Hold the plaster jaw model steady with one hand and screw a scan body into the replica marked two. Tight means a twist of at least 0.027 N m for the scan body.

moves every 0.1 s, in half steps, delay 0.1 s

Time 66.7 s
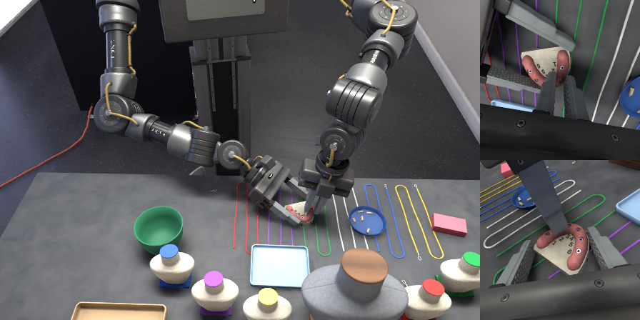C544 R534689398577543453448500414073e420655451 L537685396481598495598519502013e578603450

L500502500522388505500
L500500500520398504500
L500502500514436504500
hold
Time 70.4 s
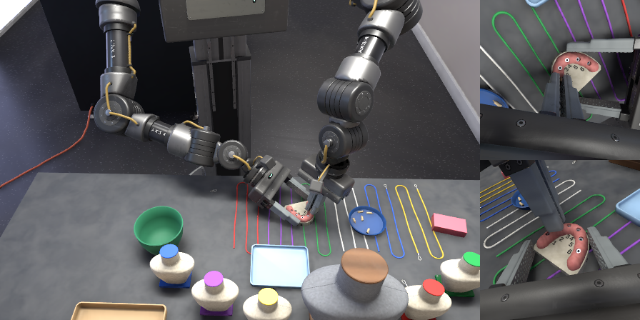C544 R534689398577543453448500414073e420655451 L537685396481598496454495589004e575586449

L500500500477610497500e501502503
L500500500477610497500e501500503
Re502500501 L500500500480602496500
L500500500488566497500e495492498
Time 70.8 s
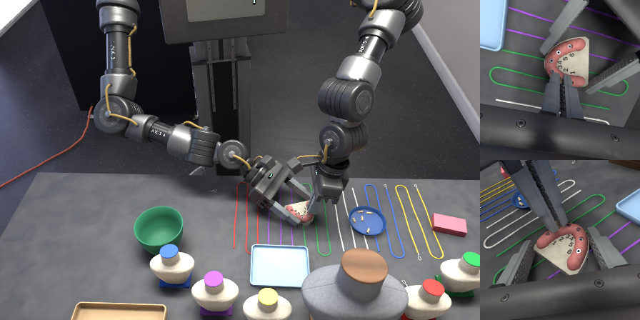C544 R534689398577543453448500414073e419656450 L537685396480598496528510595004e575585449

L500500500496526498500
hold
hold
L500500500500498500510
L500500500500498500509
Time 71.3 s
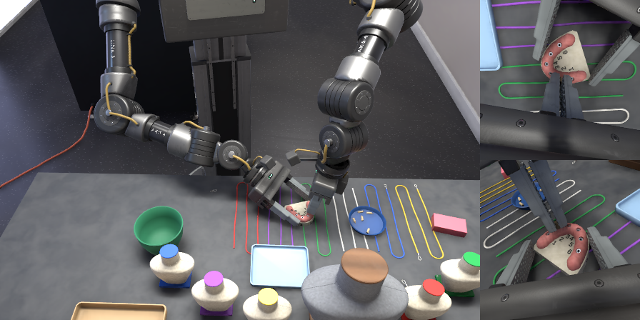C544 R534689398577543453448500414073e420655451 L537685396480598496533511594004e575585449

hold
L500500500
L500500500502494501500
L500500500510456502500
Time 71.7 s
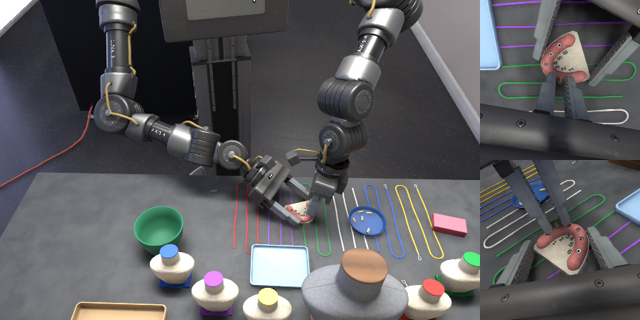C544 R534689398577543453448500414073e420655451 L537685396480598496532511594013e575585449

L500500500518414504500
L500500500520394504500
L501500498522390505500
L501500498522390505500
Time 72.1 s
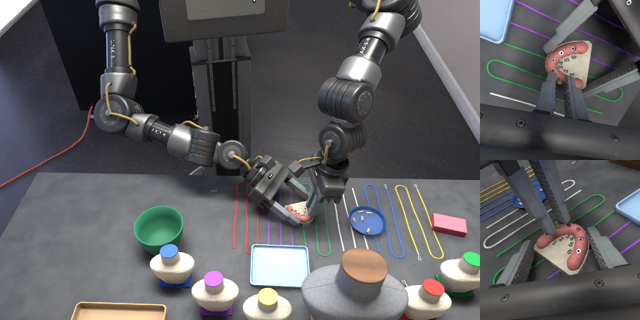C544 R534689398577543453448500414073e420655451 L537685396480598496462496592013e577591449

L500502500523390503500
L500500500523390503500
L500500500522390505500
L502500501522390505500
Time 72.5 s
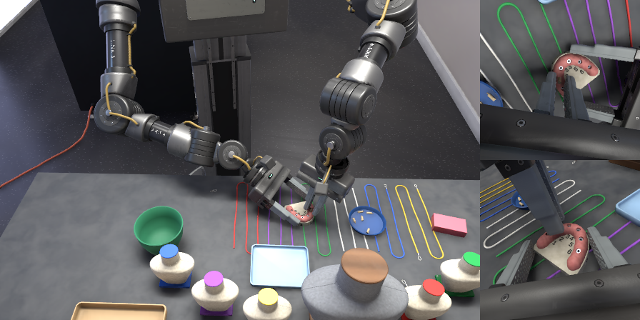C544 R534689398577543453448500414073e420655451 L537685396480598496408483534013e578597450

L502500501522390505500
L500502500522390505500
L498502499522390505500
L500500500522392505500e498508499
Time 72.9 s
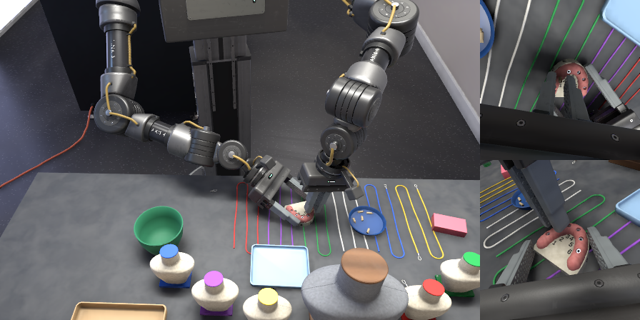C544 R534689398577543453448500415073e420655451 L537685396480598495409480463013e579602451

L500500500523392503500e495496498
L500498500522392505500e499496497
L500500500522390505500e499502497
L500500500522390505500e499500497
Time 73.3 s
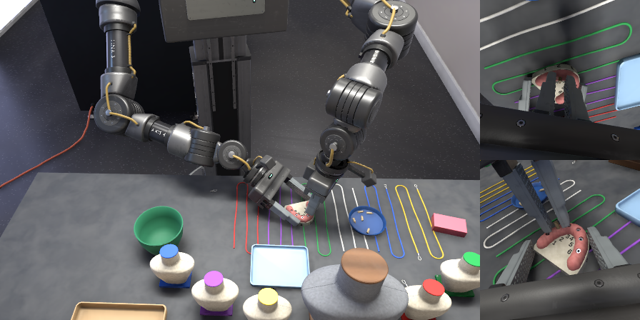C544 R534689398577543453448500414073e420655451 L537685396480598495465489407013e578602450

L500502500522390505500e500502500
L500500500522390505500e499498497
L500500500524390506500e498498499
L500500500522390505500e500502500
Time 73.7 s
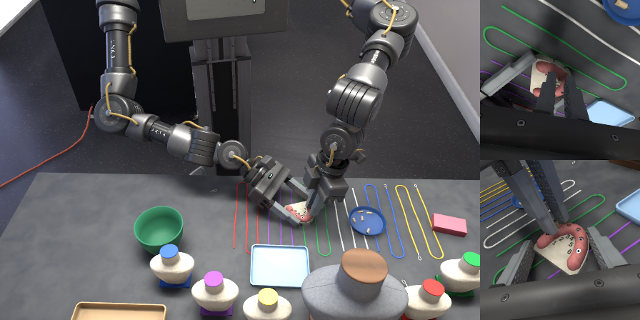C544 R534689398577543453448500415073e420656451 L537685396481598496544505410013e578602450

L500500500522388505500e502504501
L500500500522390505500e500500500
L500500500522390505500e500500500
L501500498522390505500e497500497
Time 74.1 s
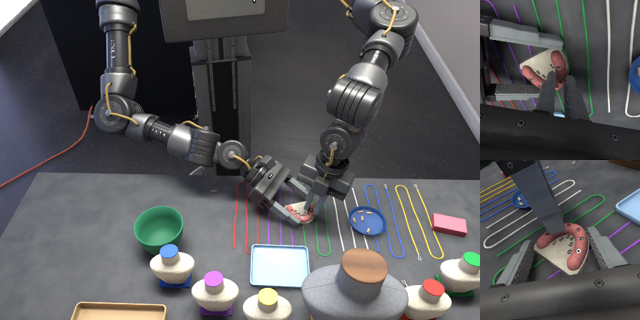C544 R534689398577543453448500415073e420656451 L537685396481598495594517472013e578602450

L500502500524390506500
L500500500522390505500
L500500500520396504500
L501500498512436503500
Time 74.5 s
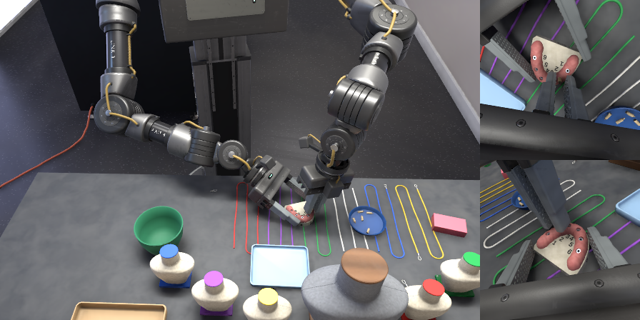C544 R534689398577543453448500415073e420655451 L537685396481598496584519551013e578606451

L500502500505476502500
hold
L500500500500500500487
hold
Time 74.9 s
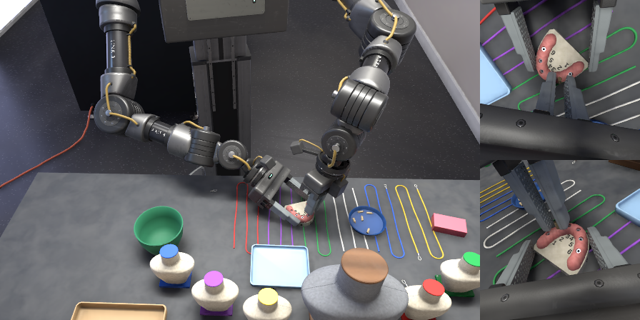C544 R534689398577543453448500415073e420655451 L537685396480598496572518567013e578607451

hold
hold
hold
hold
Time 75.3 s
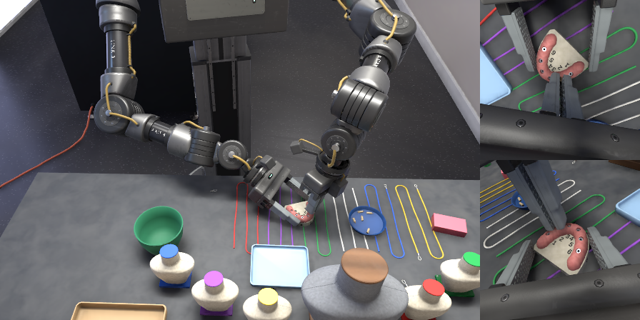C544 R534689398577543453448500415073e420655451 L537685396480598496572518567004e578607451

L500500500498508499500
L500500500490546498500e503484497
L500500500483586495500
L500500500480606496500
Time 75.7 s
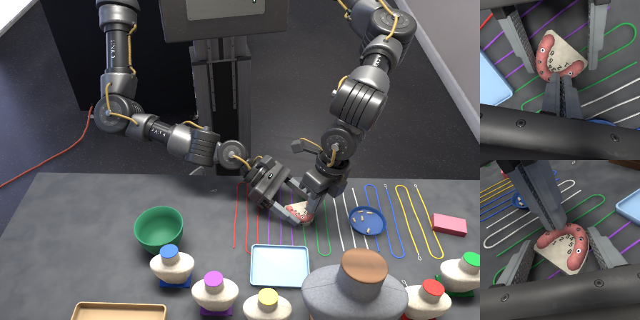C544 R534689398577543453448500415073e420655451 L537685396480598495585520548004e578604451

L500500500480608496500
L500500500478610495500
L500500500476610494500e502472496
L500500500478610495500
